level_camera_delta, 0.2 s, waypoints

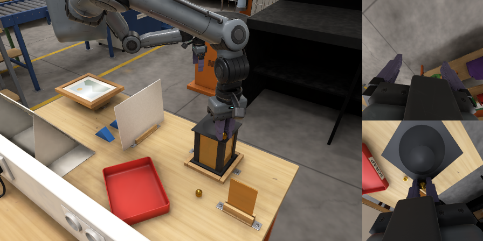R 122 509 627, 0 100 0, 94 0 33, 19. L 93 681 1463, 0 100 0, 25 0 -97, 94. Base. Camera 684, 0 59 81, 100 1 0

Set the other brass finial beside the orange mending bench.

R500500500500443500494 L500500500 B500500500
